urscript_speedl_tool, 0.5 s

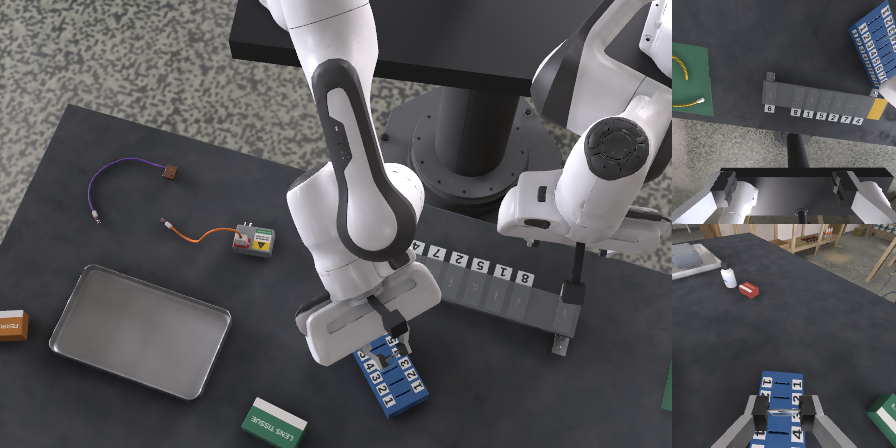R 41 1452 412, 40 54 -74, -86 -6 -51, 25. L 277 1305 518, 0 100 0, -99 0 16, 80. Camera 1573, -2 92 39, 100 3 0

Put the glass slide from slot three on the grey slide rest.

speedl(in_tool([0.004, -0.011, -0.025, 0.16, -0.19, -0.65]), a=5) # right
rq_move(187) # right
speedl(in_tool([0.000, 0.000, 0.000, 0.00, 0.00, 0.00]), a=5) # left
rq_move(0) # left
